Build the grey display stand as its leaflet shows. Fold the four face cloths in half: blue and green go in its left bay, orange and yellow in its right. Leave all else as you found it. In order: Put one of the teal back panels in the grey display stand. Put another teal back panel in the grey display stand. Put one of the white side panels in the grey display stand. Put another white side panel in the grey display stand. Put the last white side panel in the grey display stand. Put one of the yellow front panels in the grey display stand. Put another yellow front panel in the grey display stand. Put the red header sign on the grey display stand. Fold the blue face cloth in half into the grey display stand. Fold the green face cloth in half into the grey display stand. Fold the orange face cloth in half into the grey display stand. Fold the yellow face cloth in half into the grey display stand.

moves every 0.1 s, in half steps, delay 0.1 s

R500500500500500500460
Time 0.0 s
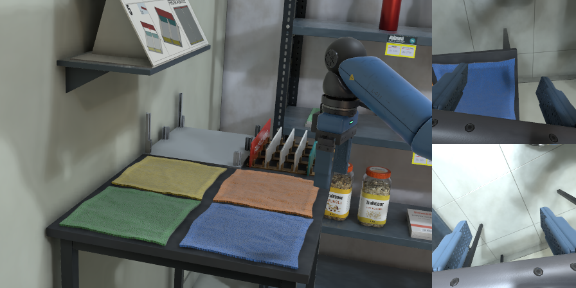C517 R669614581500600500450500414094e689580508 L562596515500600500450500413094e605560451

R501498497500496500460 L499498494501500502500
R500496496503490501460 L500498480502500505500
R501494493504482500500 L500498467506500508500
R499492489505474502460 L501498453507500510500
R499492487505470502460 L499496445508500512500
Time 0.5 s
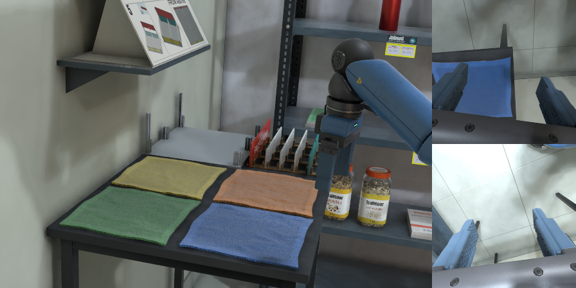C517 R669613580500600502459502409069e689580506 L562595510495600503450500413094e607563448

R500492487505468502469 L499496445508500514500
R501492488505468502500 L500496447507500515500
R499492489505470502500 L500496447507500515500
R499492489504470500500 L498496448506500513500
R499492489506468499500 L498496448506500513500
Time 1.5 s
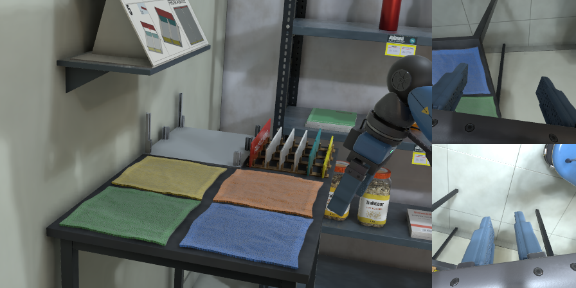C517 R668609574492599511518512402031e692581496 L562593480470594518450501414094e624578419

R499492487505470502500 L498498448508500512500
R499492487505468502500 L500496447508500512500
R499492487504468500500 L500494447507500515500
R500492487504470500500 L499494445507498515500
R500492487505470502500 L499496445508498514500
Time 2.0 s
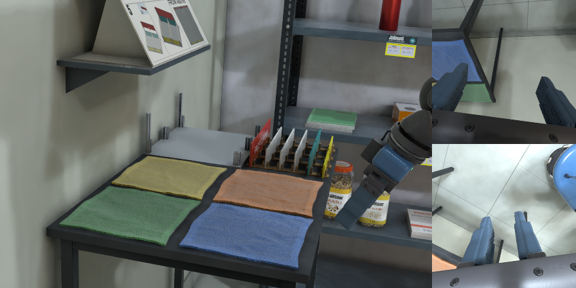C517 R668607570488598513546517413031e693580492 L562592465458587524450500414094e635581406

R499492489505470502500 L500496447508500514500
R499490489507470501500 L501494449508500514500
R499492487507470501500 L500494447507500515500
R499492487505470502500 L500494447507500515500
R499492487505468502500 L500494447508500514500
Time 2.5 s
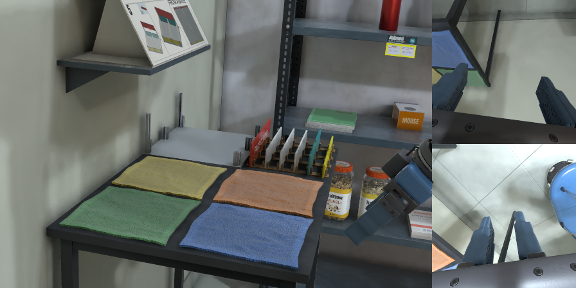C517 R668605567482597514569522431031e694580488 L562590450447579531450500414094e651579394

R499492487505468502500 L500494447508500512500
R500494491504476500500 L499496454505500511500
R499496494503486501500 L499496465504500509500
L499496478503500507500
R500500500
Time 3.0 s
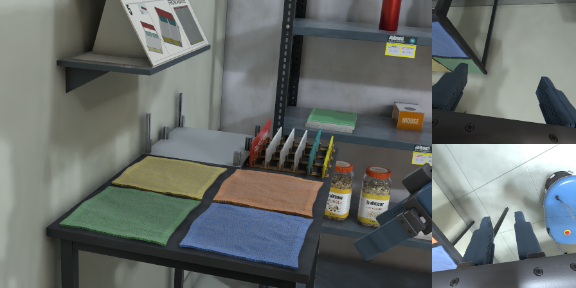C517 R668603564478597513582526448031e694580485 L562589438439571536449500414094e667575393

hold
hold
hold
B501498500
B503494502
B506488503
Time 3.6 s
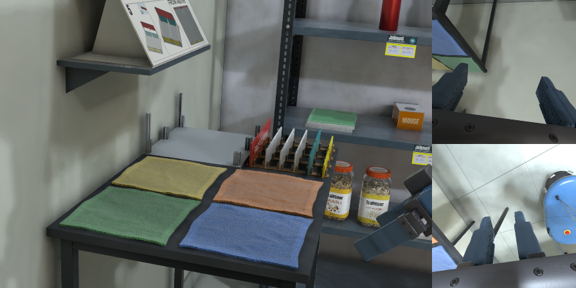C517 R668603565478597514582526448031e694580485 L562588438439570536449500414094e669574393

B509481505
L501500506 B512474506
B515469508
B518464509
B520460511
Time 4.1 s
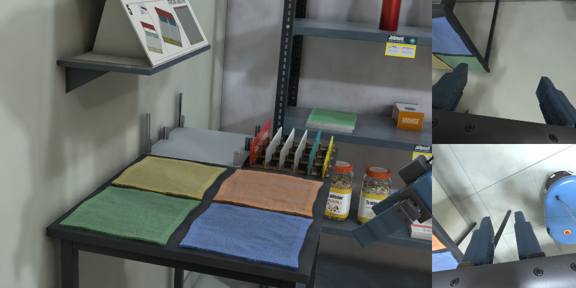C517 R666603579478597513583526450031e694580498 L563589450438570534452500413094e671574406

B522455512
B524451513
B526447514
B528444514
B529441515
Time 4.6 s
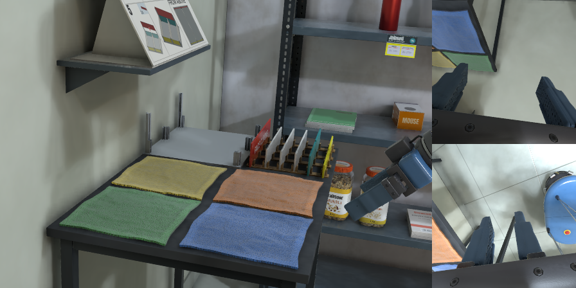C517 R661603608477597512585526454031e693580527 L564589474436570531456500410094e674574434

B530439516
B530438516
B531437516
B531437517
B532438517
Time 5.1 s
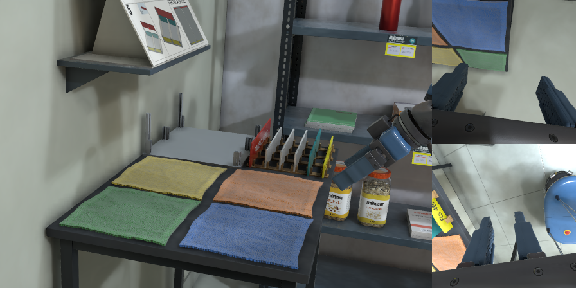C517 R652603645476597510588526460031e689580566 L564589505434570527462500408094e676574472

B531438516
B530439515
B529442515
B527445515
B525448514
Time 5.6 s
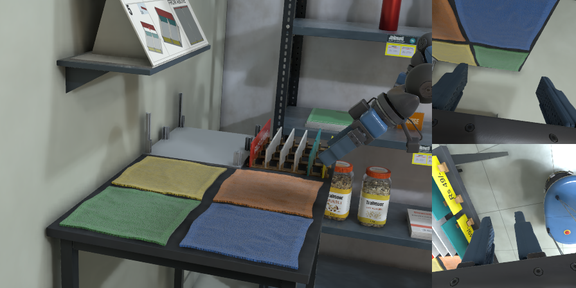C517 R642603681476597509590526465031e683580604 L562588536433571523467500405094e676574509

B524451513
B522456511
B519460510
B517465509
B515470508
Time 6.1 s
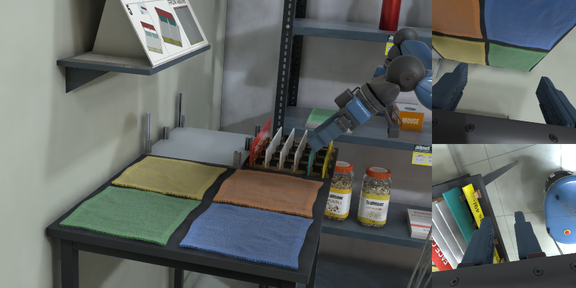C517 R632604707475597508592526469031e677580633 L560589558432571520472500404094e675574538

B512477506
B508483505
B505489503
B502494501
hold
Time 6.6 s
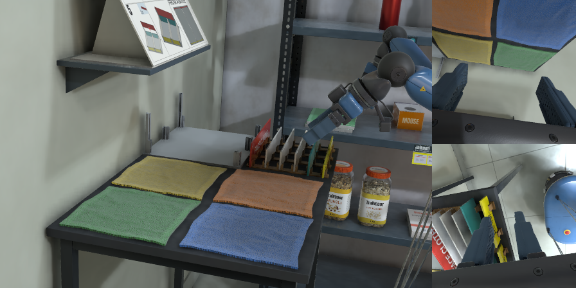C517 R628604717475597507592526471031e674580646 L558589567432571518474500404094e673574551

hold
hold
hold
hold
hold
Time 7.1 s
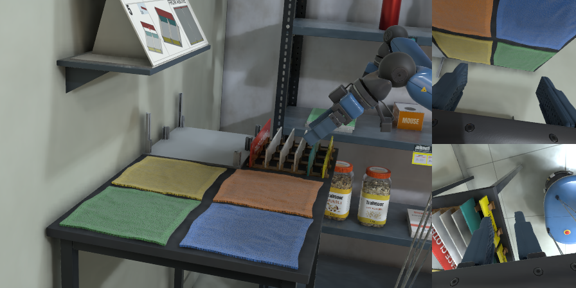C517 R628603716475597507592526471031e674580647 L558589567432570519473500404094e674574551

hold
hold
hold
B501500500
B505500500
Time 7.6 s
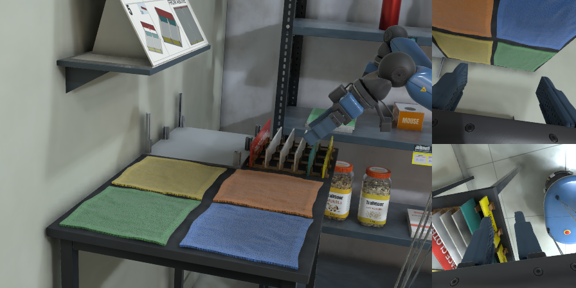C517 R628603717475597507592526471031e674580647 L558589567432570519473500404094e674574551

B511500500
B518500500
B524500500
B530500500
B534500500
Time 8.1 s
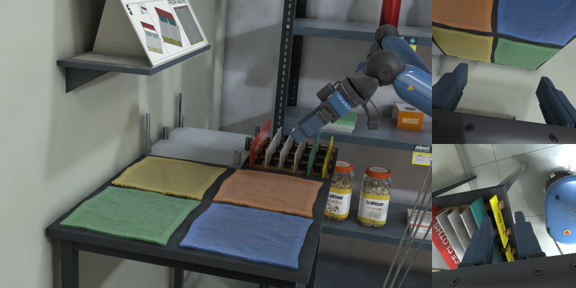C517 R620603719475597507592526471031e667580649 L550588569431570519473500404094e667574553

B537500500
B539500499
B540500499
B540500500
B539500500
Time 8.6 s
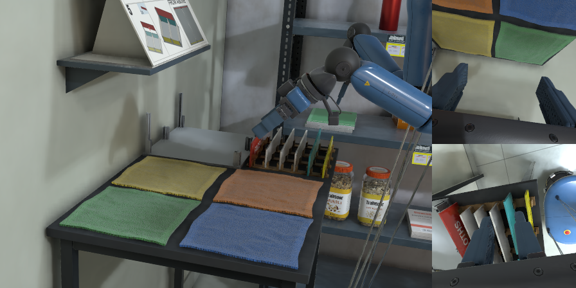C517 R599603725475597507592526471031e647580654 L529589575432571519473500404094e646574559

B537500500
B533500500
B528500500
B522500500
B516500500
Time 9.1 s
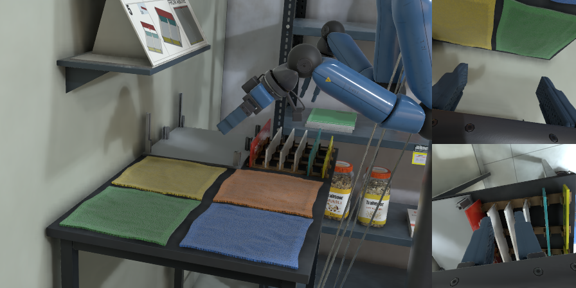C517 R581603730476597507592526471031e628580659 L511589580432571519473500404094e627574564

B510500500
hold
hold
R502498499500502500530
R493498494498506501500
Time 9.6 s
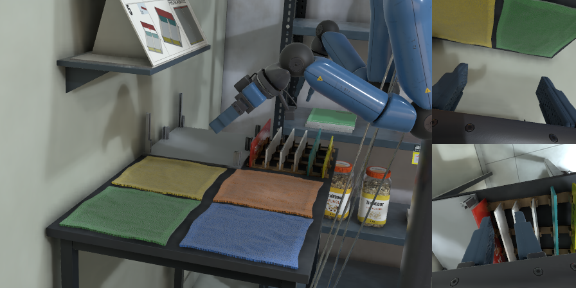C517 R578603731475597507592526471031e623580661 L508589581432571519473500404094e623574565

R482498490497512503500
R471498485494520505500
R465496481492526506500
R462494480493528508500
R464494479493530508500
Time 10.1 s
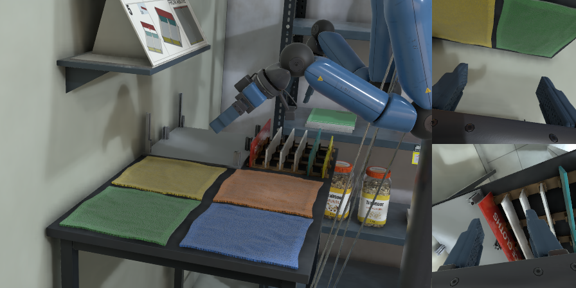C517 R571603727473596507584527454061e625580661 L508589581432571519473500404094e623574565

R463496477491530509500
R461496478491528509500
R462496480490528507500
R462496480492528506500
R462496480493530508500
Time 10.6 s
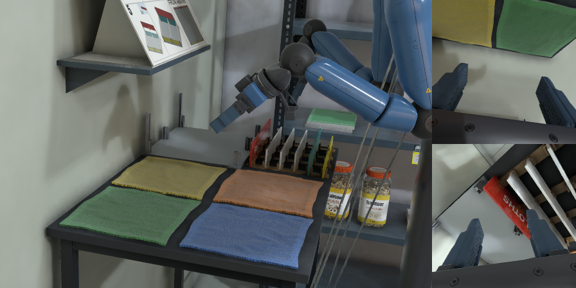C517 R561601721469595507566527430061e627580662 L508589581432571519473500404094e623574565

R464494479491530509500
R464494479491528509500
R464496479493526508500
R469496486494522505500
R478496490495516504500
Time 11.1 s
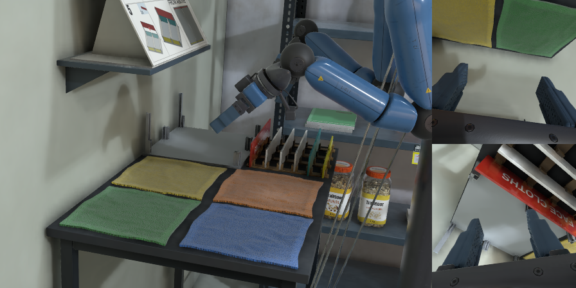C517 R551600715464593510543525413061e628580663 L508589581432570519473500404094e623574565

R489498494497508503500
R498500496498502501500
hold
R500500500500500500500
R498500501
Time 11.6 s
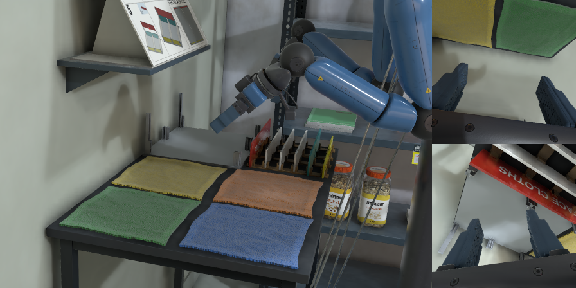C517 R549600714464593510538524411061e627580664 L508589581432571519473500404094e623574565

R485502500498506501500
R469506499495512502500
R451510498491520504500
R436510499491526504500
R430512497489528505500
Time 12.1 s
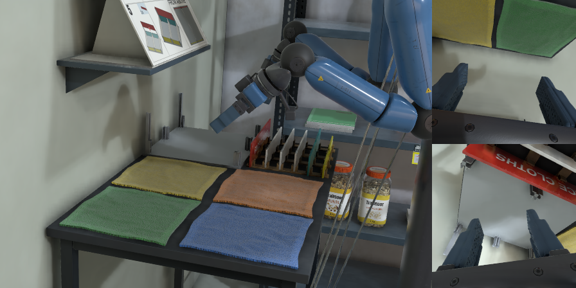C517 R540602714463592510526520406061e624580667 L508589581432570519473500404094e623574565

R430512497489528505500
R430512497489526505500
R430512497490526507500
R431512499490528507500
R431512499488528508500
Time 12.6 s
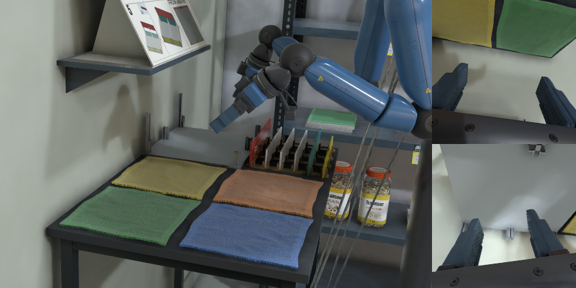C517 R521606713461592511499511401061e612580674 L508589581432571519473500404094e623574565

R430512497487528506500
R433512498489526505500
R446508498494520505500
R462506500495516504500
R481502498496508502500
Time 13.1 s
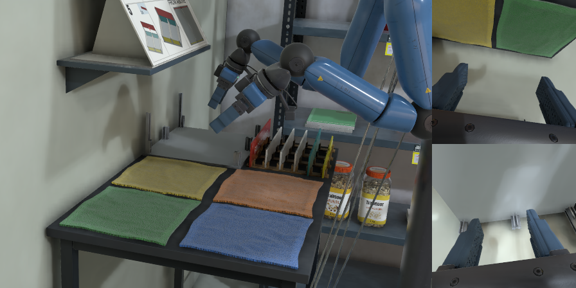C517 R503609712460591511476502403061e600578678 L508589581432571519473500404094e623574565

hold
R500498500
hold
hold
hold
R486508502500500500486
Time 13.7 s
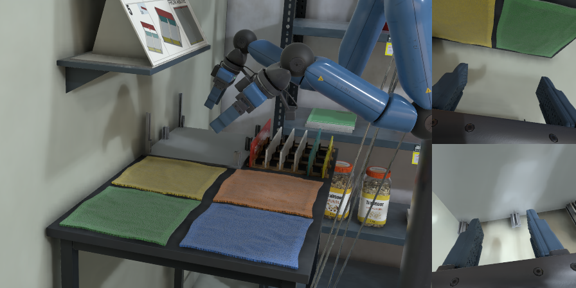C517 R502609712460591511474500403061e598578679 L508589581432571519473500404094e623574565

R469516505
R451526507
R435532508
R429536508
R429536508501498502500
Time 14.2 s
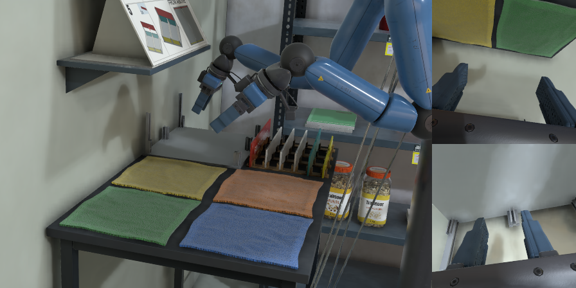C517 R489615714460591511474500404047e589575681 L508589581432571519473500404094e623574565

R429536508
R432534509
R446526507
R460518505
R479510503
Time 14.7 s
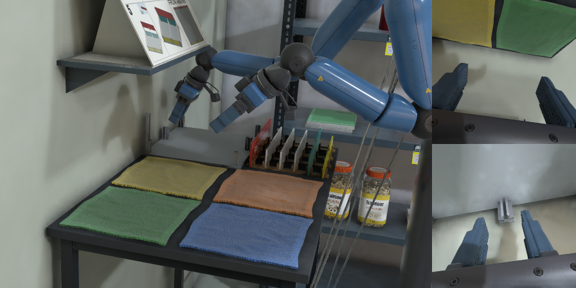C517 R472624716459591511475500403047e573567685 L508589581432571519473500404094e623574565

hold
R502498499
hold
R500500500
R496510502
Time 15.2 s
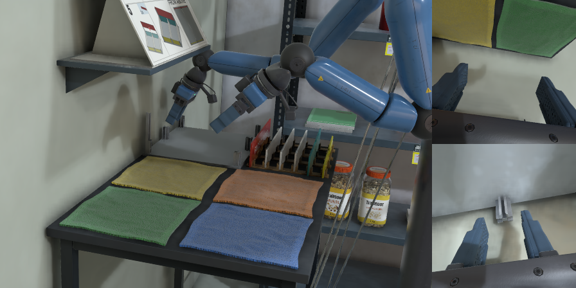C517 R470625716459590511475500403047e571566686 L508589581432570519473500404094e623574565

R490520502
R485530505
R482538504
R485534505
R490524502
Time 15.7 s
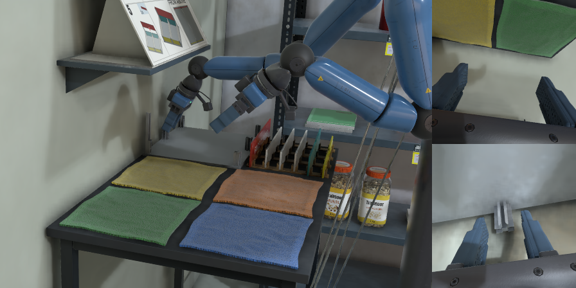C517 R467633717459591511475500403047e566562687 L508589581432571519473500404094e623574565

hold
R500502500
hold
hold
hold
hold
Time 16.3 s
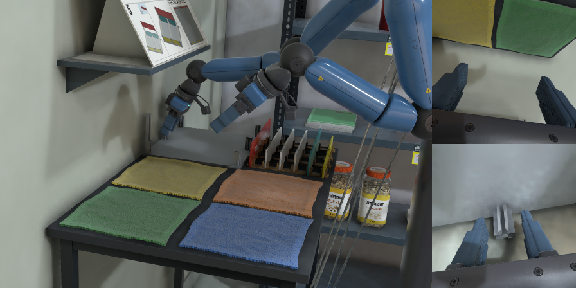C517 R466635717459590511475500403047e564560688 L508589581432571519473500404094e623574565

R500500500500500500497
hold
hold
R500498500500500500497
hold
R500500500500500500497
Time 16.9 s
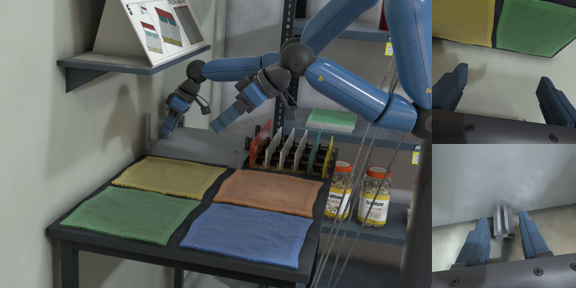C517 R466635717459590511475500403040e564560688 L508589581432571519473500404094e623574565

hold
R500500500500500500497
hold
R500498500500500500497
hold
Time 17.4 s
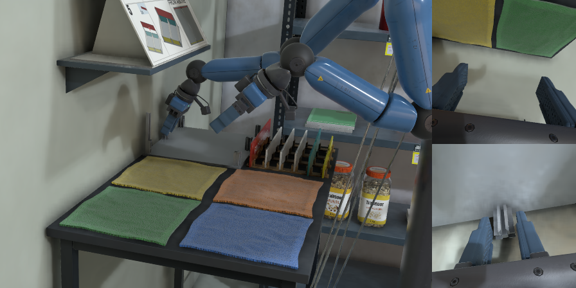C517 R466635717459591511475500403031e563560688 L508589581432571519473500404094e623574565

R502500499500500500497
hold
R500500500500500500497
hold
R499498498500500500497
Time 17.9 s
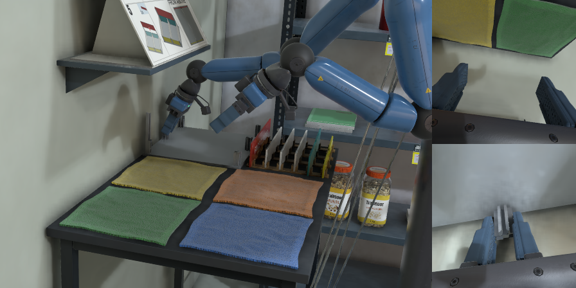C517 R466635717459591511475500403026e564560688 L508589581432571519473500404094e623574565

hold
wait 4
R504498498
R505498498
R509498496
R511498495
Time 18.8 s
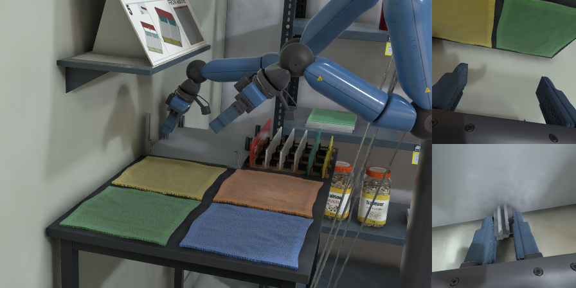C517 R466635717459591511475500403026e564561688 L507589581432571519473500404094e623574565

R513498494
R515498493
R516498493
hold
hold
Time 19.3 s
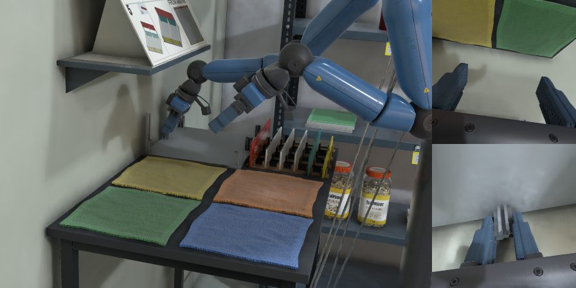C517 R466635717458590511475500403026e565562688 L507589581432571519473500404094e623574565

R519498493499500498504
R521498493
R524498491
R528498489
R533498489
R534498489
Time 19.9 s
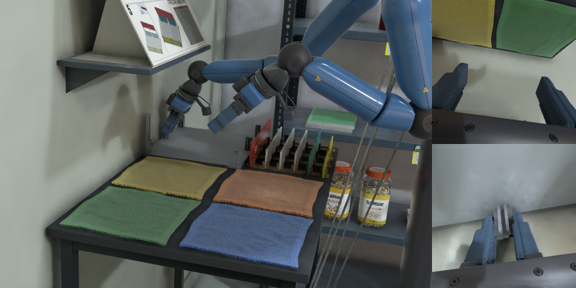C517 R466635717457590511475500403026e567563687 L507589581432571519473500404094e623574565

R536498488
R538498487
hold
hold
R534498489
R532498488
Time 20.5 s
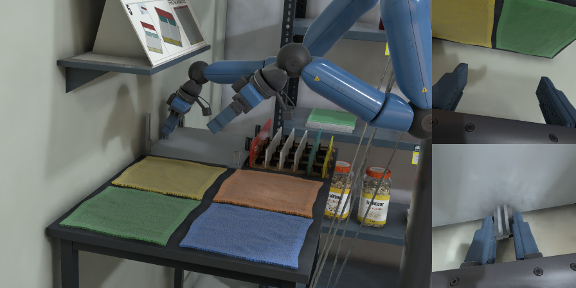C517 R466635717456589512475500403026e568564687 L506589582432571519473500404094e623574565

R524498491
R519498493
R514498496
R507498497
R504498498
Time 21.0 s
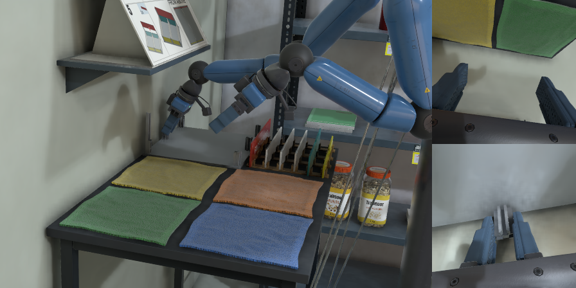C517 R466635717457589511475500403026e566562688 L508589581432571519473500404094e623574565

R500498500
hold
hold
hold
hold
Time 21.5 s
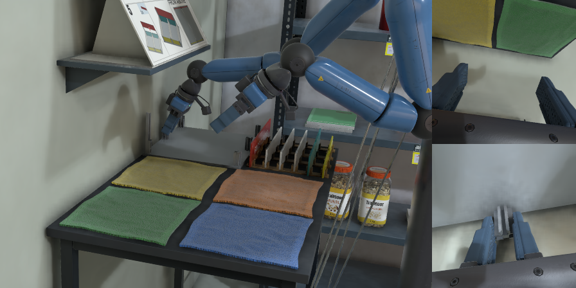C517 R466635717459590511475500403026e564561688 L508589581432571519473500404094e623574565

R498498501500500500518
hold
hold
hold
hold
hold
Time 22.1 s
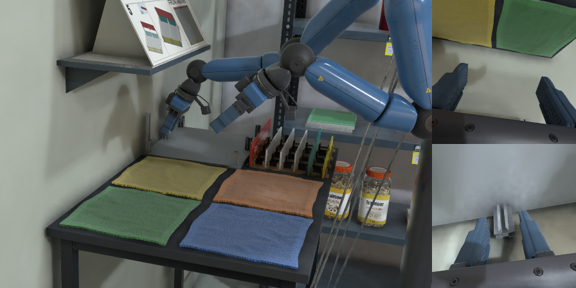C517 R466635717458590511475500403044e564560688 L508589581432571519473500404094e623574565

R502500499
R502500499
hold
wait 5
R498498501
hold
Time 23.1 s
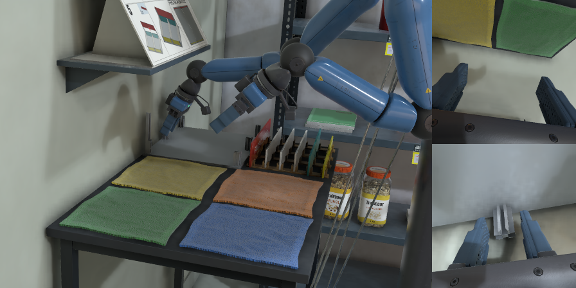C517 R466635717459590511475500403044e564560688 L508589581432571519473500404094e623574565

R500500500
hold
R502496499
R508482498
R517466494
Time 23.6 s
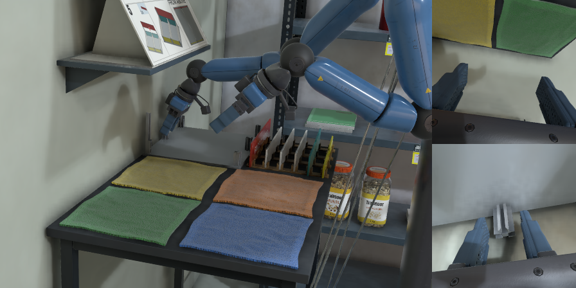C517 R466634717459590511475500403044e564560688 L508589581432571519473500404094e623574565

R531450490502498499500
R544440486502494499500
R558448482505488498500
R570462479507482497500
R575468477509480496500
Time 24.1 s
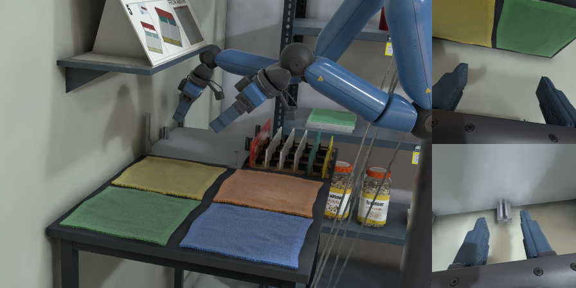C517 R478621714459590511481503402044e576569684 L508589581432571519473500404094e623574565

R578470478510478498500
R577470476510478498500
R577470476509478496500
R577470476509478496500
R576472478510480498500
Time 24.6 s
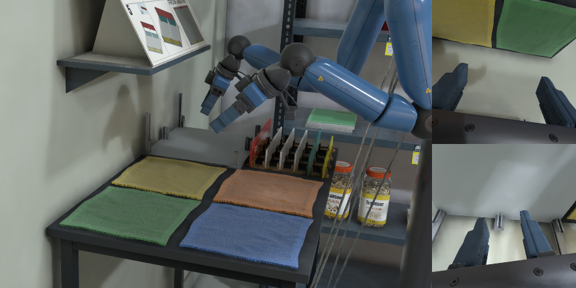C517 R499612707459590511502512401044e596577678 L508589581432571519473500404094e623574565

R562478481507484497500
R544484486505488498500
R521492493504492498500
hold
R498500501
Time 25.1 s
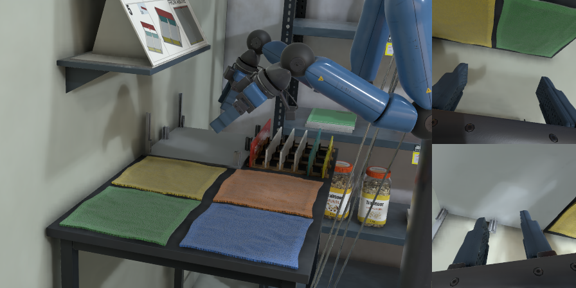C517 R511607704459590511513518403044e608580675 L508589581432570519473500404094e623574565

hold
B501499500
B501492500
B500481500
B500472500
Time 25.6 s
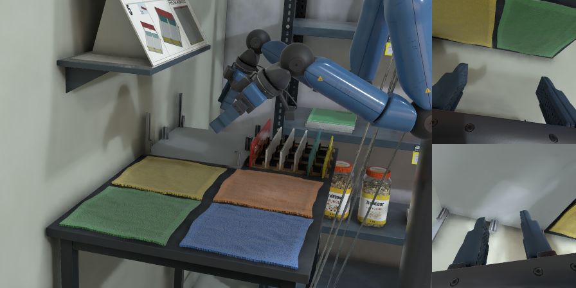C517 R511607705459591511513518403044e608580676 L508589582432571519473500404094e623574566

B500471500
B500480500
hold
hold
hold
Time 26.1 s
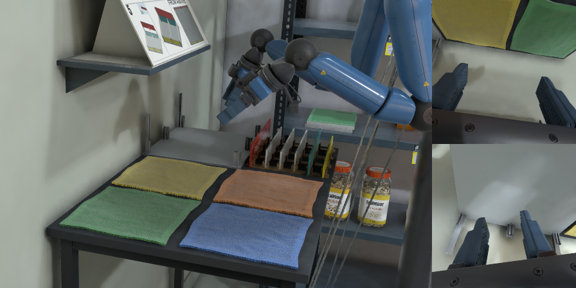C517 R515608718459591510513517402044e611580687 L512588596431571518473499404094e626574578

hold
hold
hold
hold
hold
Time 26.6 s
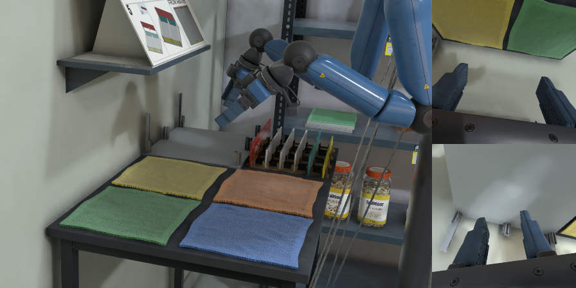C517 R514608715459591511513518403044e610580686 L511588593432571519473500404094e626574577

hold
hold
R509500491501494497494
R519502489505486496500
R530502484506480493500
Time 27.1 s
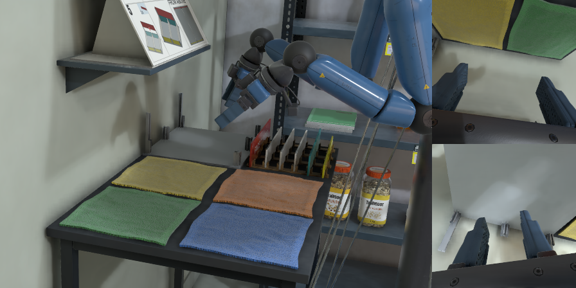C517 R515608714460591510517519403044e611580686 L511589592432571519473500404094e626574577

R540502477507474490500
R542502472508470490500
R541502470508470490494
R539502471508472490500
R540502473508472490494
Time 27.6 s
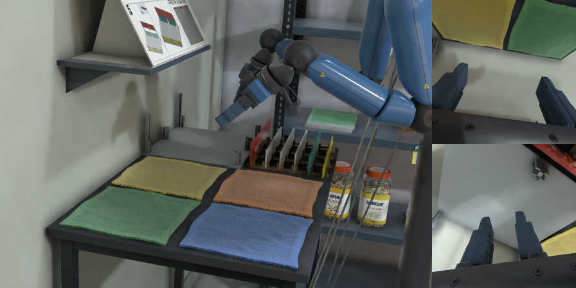C517 R526608707465594508543523413032e618580684 L511589593432571519473500404094e626574577

R541502475507470490500
R541502475507470490500
R543502474508472490500
R543504474508472490500
R546506470508470490500
